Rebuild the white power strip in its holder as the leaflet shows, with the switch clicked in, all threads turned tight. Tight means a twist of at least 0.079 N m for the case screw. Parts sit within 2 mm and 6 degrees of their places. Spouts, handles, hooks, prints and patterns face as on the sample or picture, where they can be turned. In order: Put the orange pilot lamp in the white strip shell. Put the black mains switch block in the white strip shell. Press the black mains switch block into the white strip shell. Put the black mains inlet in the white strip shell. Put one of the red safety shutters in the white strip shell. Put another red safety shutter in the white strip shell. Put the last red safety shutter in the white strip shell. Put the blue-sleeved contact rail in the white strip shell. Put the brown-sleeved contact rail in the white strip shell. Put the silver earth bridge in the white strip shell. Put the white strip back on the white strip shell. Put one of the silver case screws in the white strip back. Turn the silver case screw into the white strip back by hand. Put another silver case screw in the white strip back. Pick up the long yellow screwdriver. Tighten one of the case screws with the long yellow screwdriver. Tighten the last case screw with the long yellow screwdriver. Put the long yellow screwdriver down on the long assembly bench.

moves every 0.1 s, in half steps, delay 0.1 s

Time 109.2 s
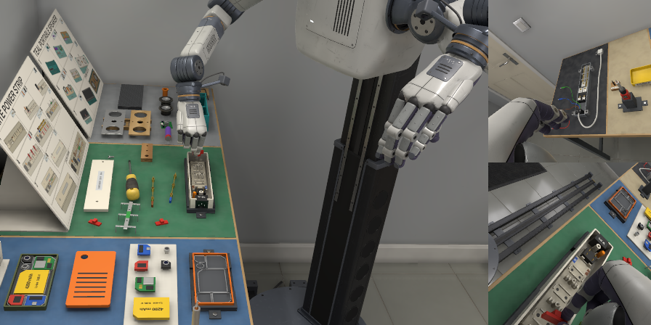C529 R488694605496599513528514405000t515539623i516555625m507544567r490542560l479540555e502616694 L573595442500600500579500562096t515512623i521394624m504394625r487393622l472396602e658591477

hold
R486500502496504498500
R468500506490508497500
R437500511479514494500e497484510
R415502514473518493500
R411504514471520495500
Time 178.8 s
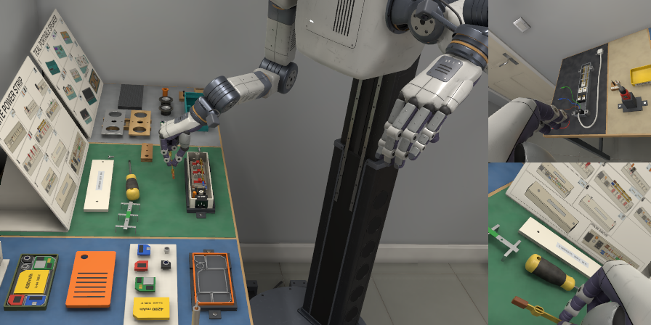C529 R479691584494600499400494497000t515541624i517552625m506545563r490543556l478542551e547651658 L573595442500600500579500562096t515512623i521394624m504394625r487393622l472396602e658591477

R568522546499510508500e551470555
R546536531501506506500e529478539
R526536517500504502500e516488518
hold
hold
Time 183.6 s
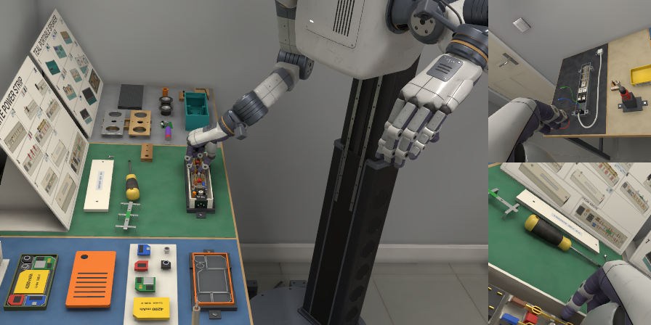C529 R490700591488599499401488501000t516536624i516558625m506545563r490543556l478542551e555646667 L573595442500600500579500562096t515512623i521394624m504394625r487393622l472396602e658591477

R500476500
R500470500
R500472500t500501500i500498500m500500502r500499501l500499501
Rt501505499i501496499r500499502l500500503
Rm500499507r500498506l500499504
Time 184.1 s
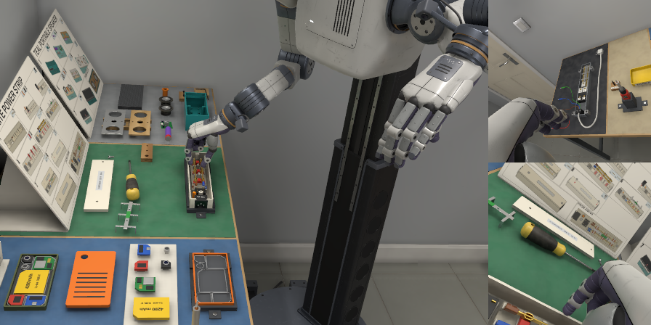C529 R490694591488599499401488501007t515531625i515562626m506545564r490542557l478542552e556646668 L573595442500600500579500562096t515512623i521394624m504394625r487393622l472396602e658591477

Rm500499504r500499504l501498506
Ri500499500m500499508r500497504
Rm500500502r500500502l501499502
Rt500496501i499506502l501499501
Rt499482503i498521503m500501500r500501501
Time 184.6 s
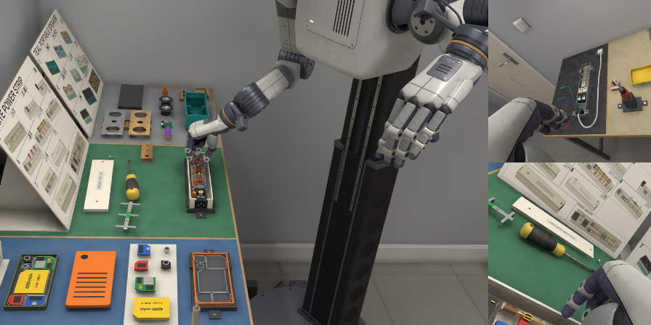C529 R490695591488599499401488501003t515534625i516561626m506544570r490540562l479540558e556646668 L573595442500600500579500562096t515512623i521394624m504394625r487393622l472396602e658591477

Rt500465501i499536500m500500502r500500502
Rt500460498i500538497m500499503r500500502l500500501
Rt501469496i501527495m500499503r500500502l500500502
Rm500500502r500500502
Rt500494498
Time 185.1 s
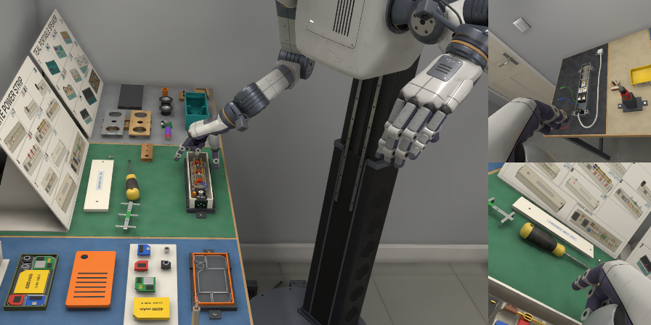C529 R490695591488599499401488501069t515490624i515605624m506543574r490541565l479539560e556646668 L573595442500600500579500562096t515512623i521394624m504394625r487393622l472396602e658591477

hold
hold
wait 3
R495500495500502500500t500514502i500486502
R490500485500506500500t500516500i500482498e490512479
R481500472500510498500t500516497i500484496e472522463
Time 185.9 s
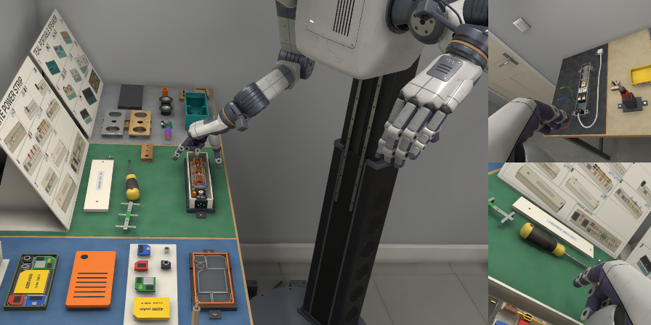C529 R490695591488599499401488502062t515494624i515599625m506543574r490540566l479539560e555647666 L573595442500600500579500562096t515512623i521394624m504394625r487393622l472396602e658591477

R473500459500514496500t500511492i500487486e452530451
R462502448500520496500t501512484i501488485e432534437
R457502441502522496500t501510486i501489488e417532427
R454500437502524496500t501511490i502490495e413526424
R452500435500524496500t500511496i501491499e414520419
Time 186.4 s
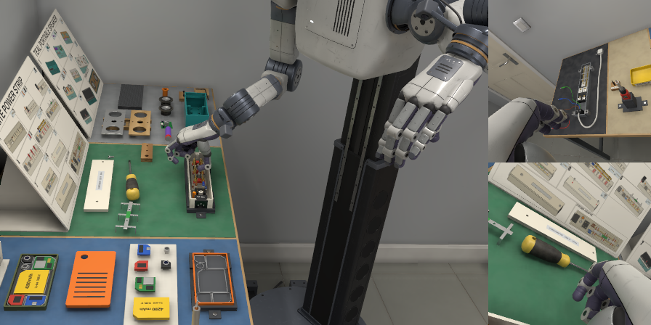C529 R483695581490600501402490515031t517514611i516576609m506543574r490540566l479539560e544653655 L573595442500600500579500562096t515512623i521394624m504394625r487393622l472396602e658591477

R452500435500524496500t501510499i501495500e437514413
R454500437499524494500t500503499i500497500e459510406
R456500435497524494500e472504401
R454500437498524496500i500499500e473498405
R454500437498524496500t500502500e471492405
